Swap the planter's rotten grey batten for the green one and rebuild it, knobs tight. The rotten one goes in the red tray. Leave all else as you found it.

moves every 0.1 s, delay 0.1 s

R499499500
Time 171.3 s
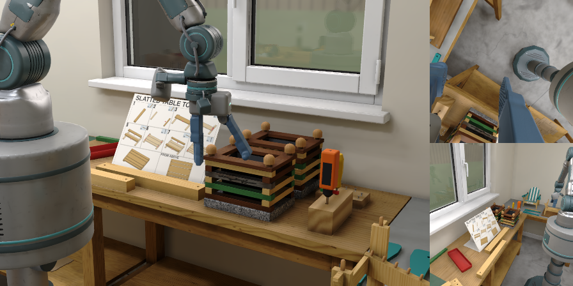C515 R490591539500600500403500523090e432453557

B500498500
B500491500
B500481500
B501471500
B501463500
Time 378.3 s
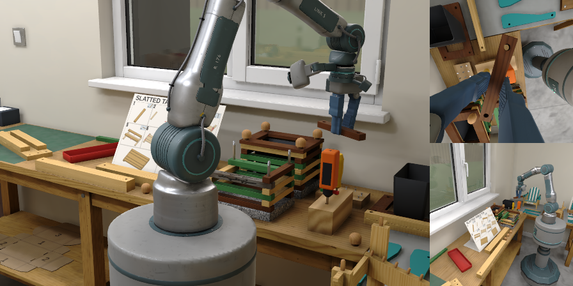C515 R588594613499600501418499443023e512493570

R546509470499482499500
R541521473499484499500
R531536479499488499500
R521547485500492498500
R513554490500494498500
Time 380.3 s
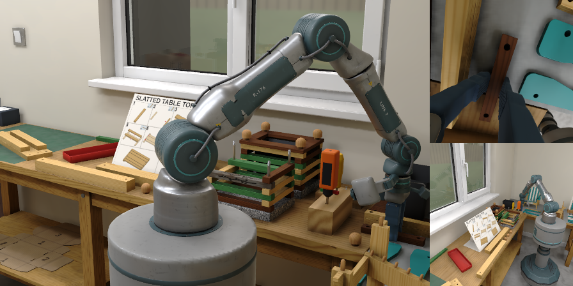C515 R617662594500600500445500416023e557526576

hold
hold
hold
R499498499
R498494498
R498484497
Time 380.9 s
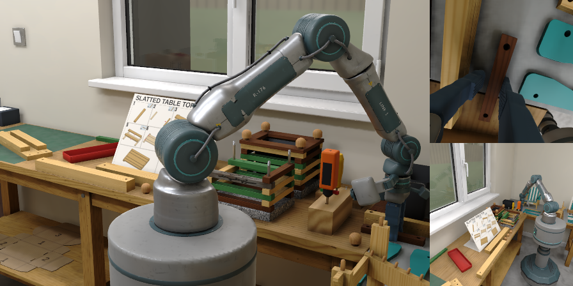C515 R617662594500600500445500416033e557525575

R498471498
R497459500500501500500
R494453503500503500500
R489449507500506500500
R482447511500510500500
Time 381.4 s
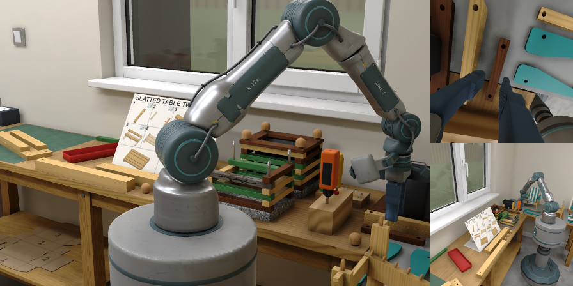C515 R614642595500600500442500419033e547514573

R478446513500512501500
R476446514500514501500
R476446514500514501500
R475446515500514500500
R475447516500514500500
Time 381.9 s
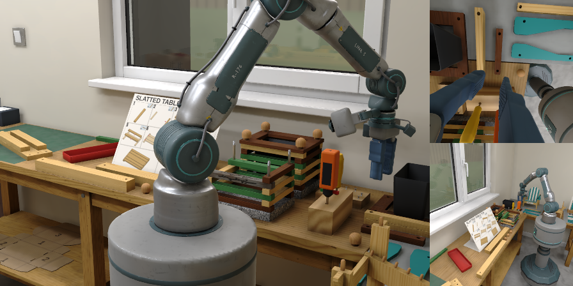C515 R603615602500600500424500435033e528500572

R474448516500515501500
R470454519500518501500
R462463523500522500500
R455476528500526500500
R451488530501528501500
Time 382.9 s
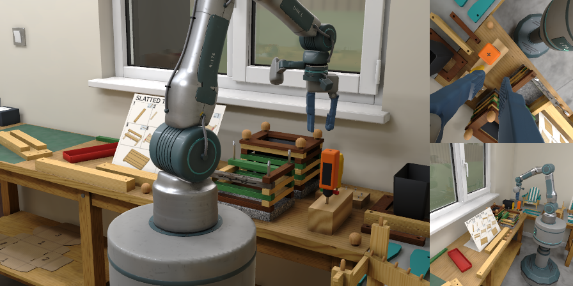C515 R562597630500600499401501516033e500490572

R458533526501525500500
R462540523501522500500
R465543522501520500500
R472542517501516501500
R482539510501510501500
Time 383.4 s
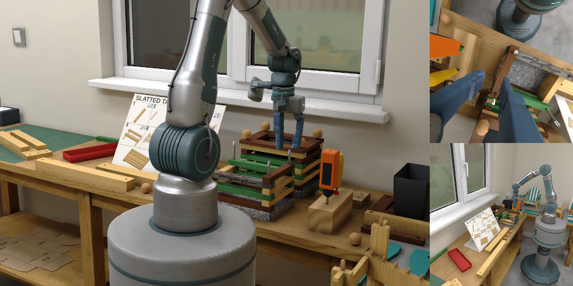C515 R544616642500600499414501551033e500492582

R492528503
R498513500501501500500
hold
R499499499
hold
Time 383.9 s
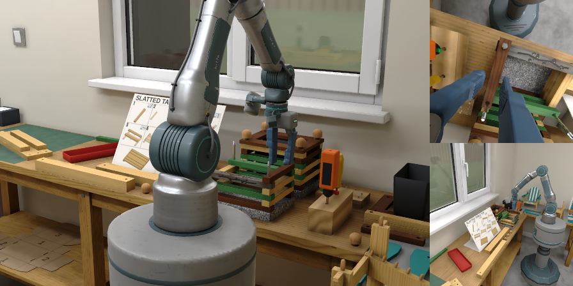C515 R542624643500600500416500555033e502494586

hold
hold
hold
R498499499
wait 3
R500509500
R501518499
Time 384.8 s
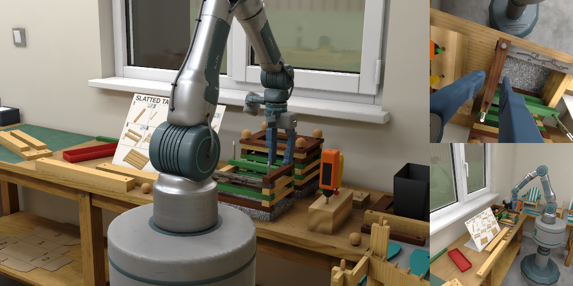C515 R542625643500600500416500555033e503495587

R502521498
R502515498
R501508498
hold
hold
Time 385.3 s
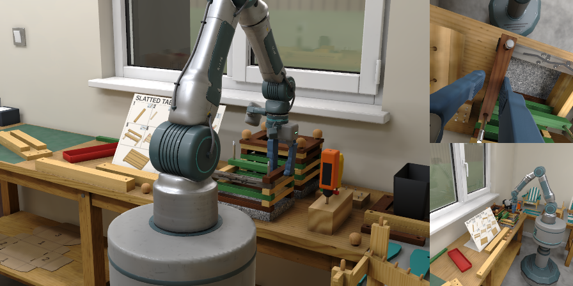C515 R543632643500600500416500554033e506497591

hold
R499499499500500500479
hold
hold
hold
hold
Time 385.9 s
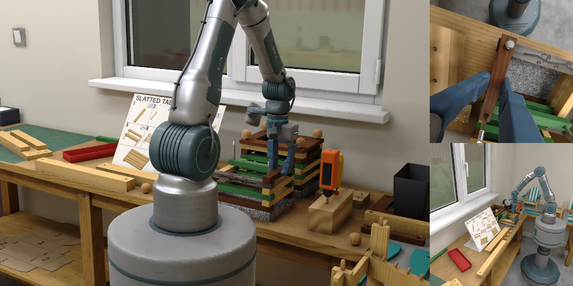C515 R543632643500600500416500554023e506497591

hold
R499492500
R499480500
R499469500
R499465499
R499464499
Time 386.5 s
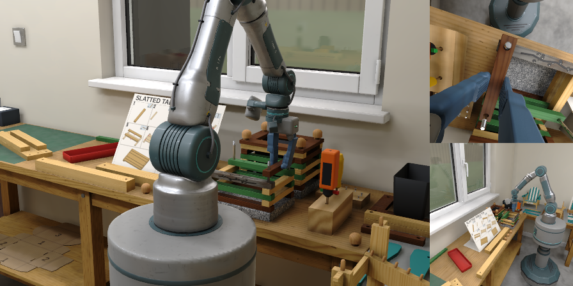C515 R543624643500600500416500555023e502494585

R499464499
R506464496500496500500
R517465489500490500500
R529466481500483500500
R536466476500478500500
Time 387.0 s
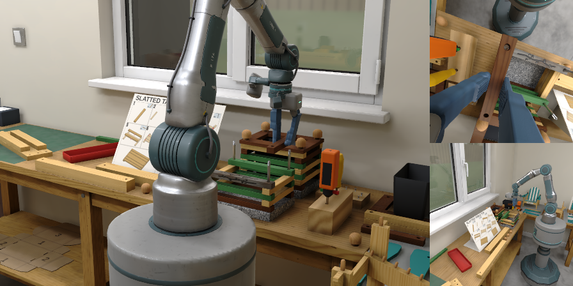C515 R549604639500600501410499543023e498490576

R539470473500476500500
R541475472499475500500
R542484471499474499500
R544493471499473499500
R544498470499473499500
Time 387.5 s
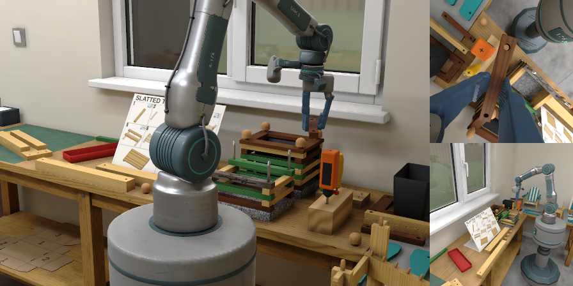C515 R568594626499600501400499504023e503490571

R544499471499473499500
R544499471500473499500
R544500470500473499500
R544502470500473499500
R543505471499473499500
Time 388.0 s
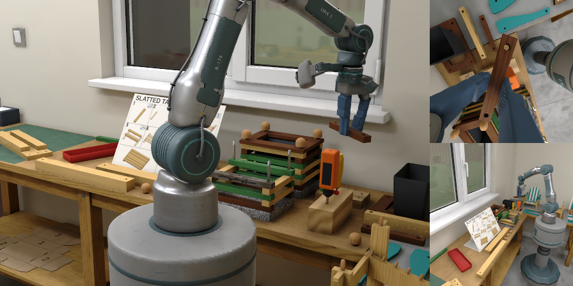C515 R593595610499600501411500453023e515494570

R539515474499476499500
R532531478499480499500
R523545484500485499500
R515552489500489499500
R511555491500492499500
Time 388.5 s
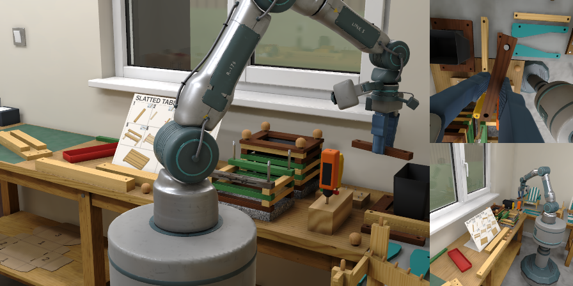C515 R608611600499600500431500427023e530501571

R510556492500493499500
R510555492500493499500
R510555492500493499500
R510554492500493500500
R510552492500493500500
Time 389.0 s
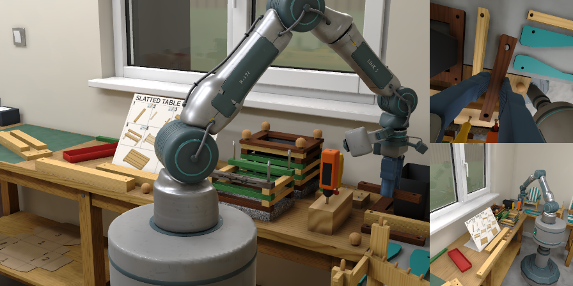C515 R613638596499600500440500420023e546514574

R508544494500495499500
R504532496500497499500
R501521498
R499514499
R499509499
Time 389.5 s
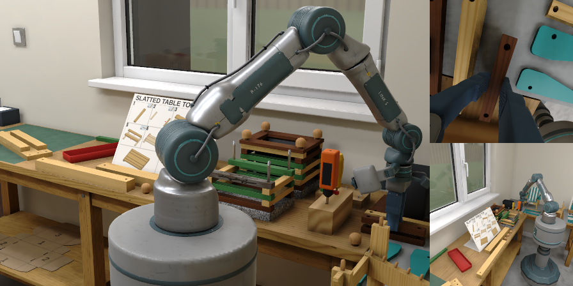C515 R616657594499600500445499416023e555523575

R499503499
hold
hold
R499502499500500500510
hold
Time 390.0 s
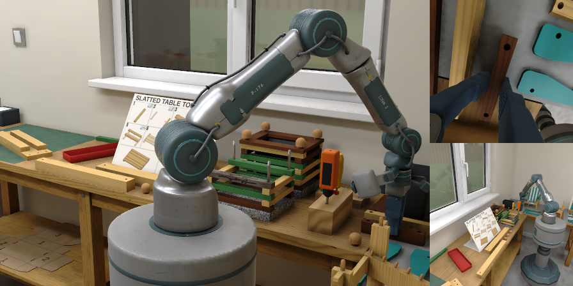C515 R616657594500600500445500416023e555523575

hold
hold
hold
R498493499
R498488498
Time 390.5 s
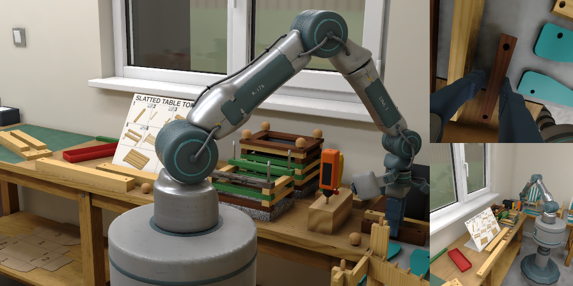C515 R616658594499600500445499416033e555523575

R498478498
R498468498
R492458502
R484453505
R477450509
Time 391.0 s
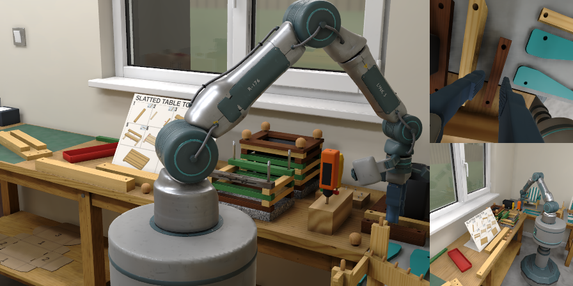C515 R613641594500600500445500416033e546513573

R475450510
R473450510
R473450510
R473449511
R472450510
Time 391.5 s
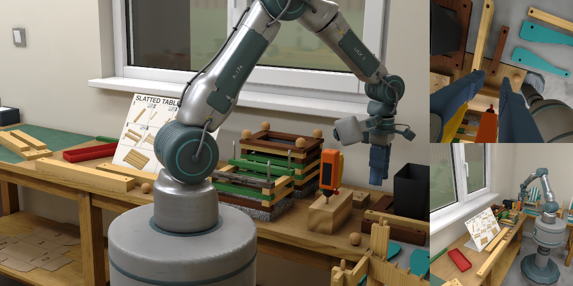C515 R602619600500600500445500416033e527499571

R471451511
R469453511
R463461515
R456472517
R450484519
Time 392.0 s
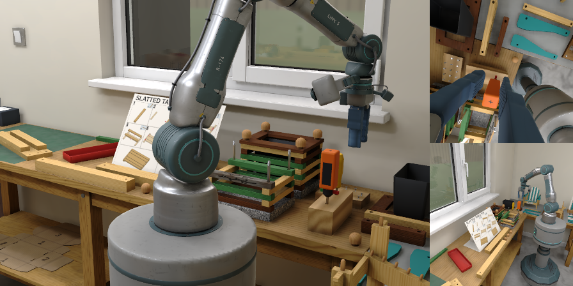C515 R583596608500600500445500416033e507491567

R447493520
R446501521
R446505521
R447509521
R448513520
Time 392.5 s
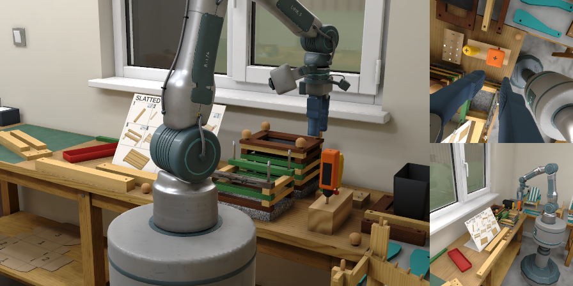C515 R557596619500600499445500416033e493487564

R449516520
R449518520
R449518520
R449519520
R449521520
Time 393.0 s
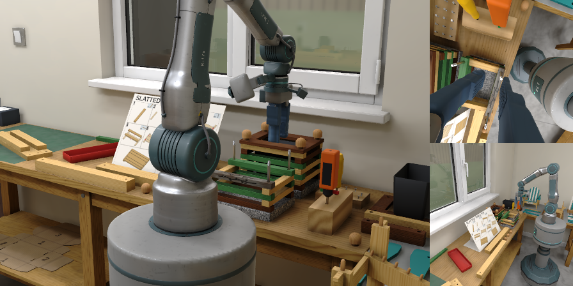C515 R534604628500600499445500416033e488487565

R451524519
R458532516
R468540513
R481541507
R492535503
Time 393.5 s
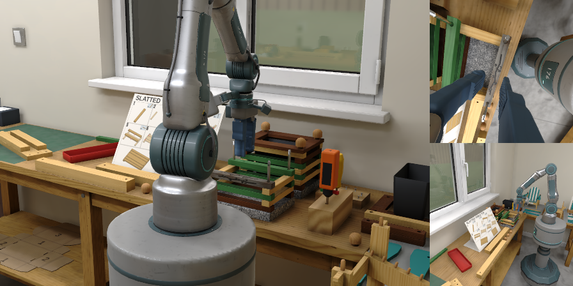C515 R514620637500600499445499416033e489489577

R498521500
R499509499
hold
hold
R500509500
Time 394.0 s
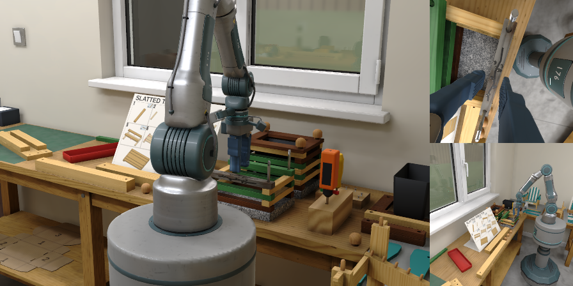C515 R513628637499600500445500416033e491491581

R501519500
R501522501
R501516501
R500508500
hold
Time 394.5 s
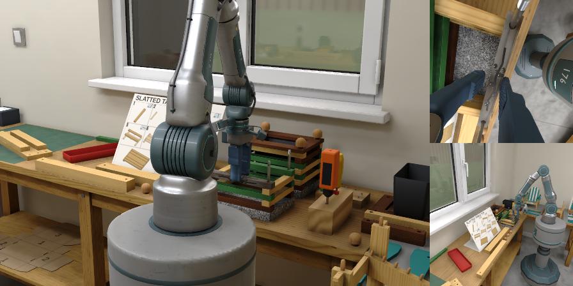C515 R513636638499600500445500416033e494493588

hold
hold
R500499500500500499479
hold
R499499499500500500500
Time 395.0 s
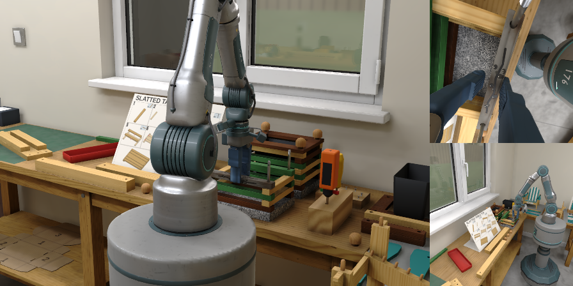C515 R513636638500600500445500416023e494493589

hold
R500497499
R500488499
R500477499
R500469500
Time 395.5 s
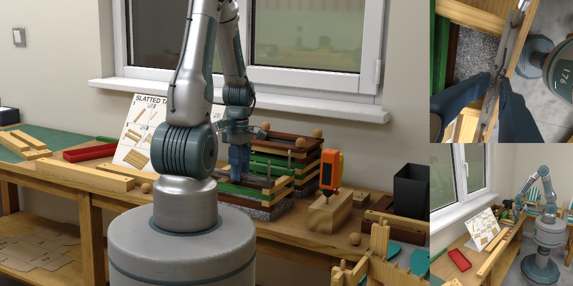C515 R513632638500600500445500416022e492492585

R500468500
R499468500
R499468499
R500467499
R500468500
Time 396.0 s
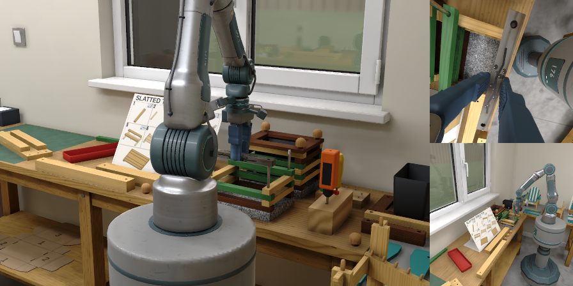C515 R513616638500600500445500416023e487488573

R500473500
R499479500
R500488499
R500494499
hold
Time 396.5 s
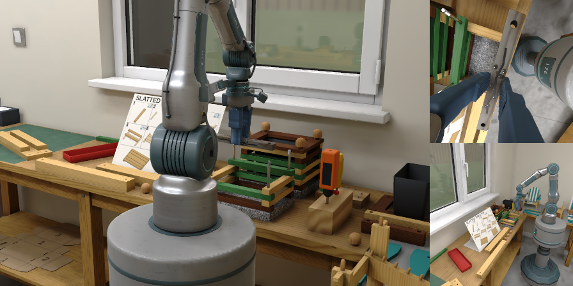C515 R514607638500600500445500416023e485487567

R499499499
hold
B501503500
B503507500
B505513500
B508519500
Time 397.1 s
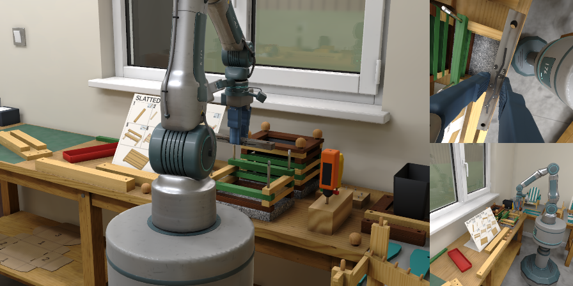C515 R511607640499600500445500416023e483487569

B510526500
B512531500
B514536500
B516541500
B518546500
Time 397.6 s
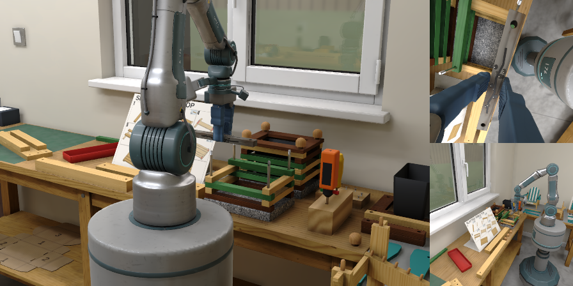C515 R495607651499600500445500416023e469487579

B519550500
B521554500
B523558500
B524562500
B525565501
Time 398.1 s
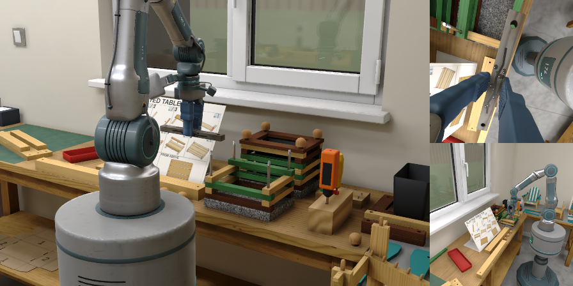C515 R472607667499600500445500416023e444487596

B526567501
B527569500
B528571500
B529573500
B529574500
